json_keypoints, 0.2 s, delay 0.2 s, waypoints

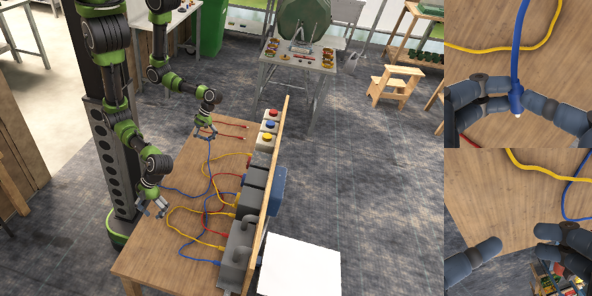R 300 -454 939, 26 -28 -92, 96 3 26, 30, tips 0 -24 130, 12 23 131, -12 24 131. L 356 64 921, 29 -17 -94, -88 -43 -19, 6, tips 0 10 126, 12 -13 130, -12 -13 131. Base. Camera 650 -1029 1895, -14 73 -67, 96 26 8
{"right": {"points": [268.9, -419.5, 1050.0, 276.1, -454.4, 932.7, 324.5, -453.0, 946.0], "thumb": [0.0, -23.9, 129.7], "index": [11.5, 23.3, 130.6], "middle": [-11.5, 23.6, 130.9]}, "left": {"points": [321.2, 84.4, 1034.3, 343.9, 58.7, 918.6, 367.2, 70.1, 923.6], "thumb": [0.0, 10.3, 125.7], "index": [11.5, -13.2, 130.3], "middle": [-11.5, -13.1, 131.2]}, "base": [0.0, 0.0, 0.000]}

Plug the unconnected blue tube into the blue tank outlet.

{"right": {"points": [269.0, -420.0, 1050.3, 276.2, -454.9, 932.9, 325.3, -453.0, 946.5], "thumb": [0.0, -23.8, 129.7], "index": [11.5, 23.2, 131.0], "middle": [-11.5, 24.1, 130.6]}, "left": {"points": [350.0, 121.9, 1030.3, 388.3, 107.2, 917.0, 406.3, 104.6, 925.2], "thumb": [0.0, -6.2, 114.2], "index": [11.5, 3.8, 120.3], "middle": [-11.5, 5.9, 119.2]}, "base": [0.4, -0.1, 0.001]}
